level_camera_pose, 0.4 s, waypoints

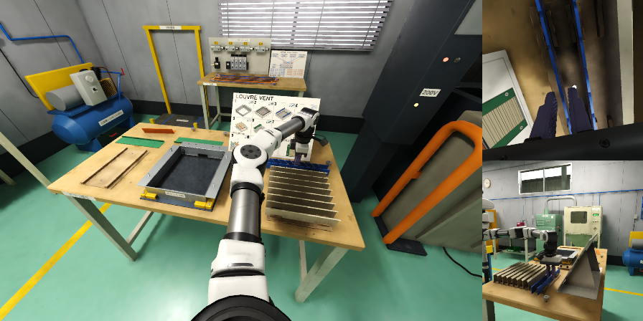R 259 512 621, 1 100 1, -19 2 -98, 16. Base. Head 0 39. Camera 551, 0 63 78, 100 0 0
R565628405501600501481502402016 B500500500 E500500

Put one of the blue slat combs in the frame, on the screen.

R565628405500600501480502402000
